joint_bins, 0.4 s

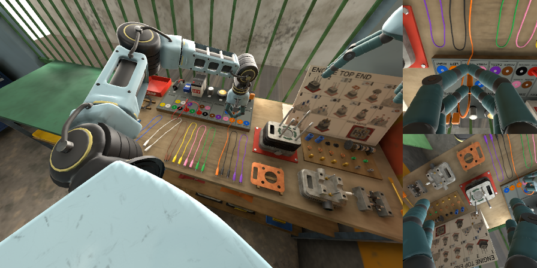R joints 126 -11 -127 25 -37 107 122, 548 -25 1228, 0 0 -100, 0 100 0, 112, tips 19 -66 131, 19 66 131, -19 66 131, -19 -66 131. L joints 107 45 -117 92 -86 72 160, 541 248 951, 12 6 -99, -43 90 0, 0, tips 19 3 132, 19 -8 133, -19 -9 131, -19 9 131. Torso joints 710. Base. Head 43 54. Camera 108 51 1401, 43 40 -81, 68 -74 0

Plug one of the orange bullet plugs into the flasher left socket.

127 126 128 124 128 130 127 255 128 128 128 128 128 128 128 128 128 128 128 128 134 126 118 132 111 116 141 0 128 128 128 128 128 128 128 128 128 128 128 128 127 128 128 128 128 128
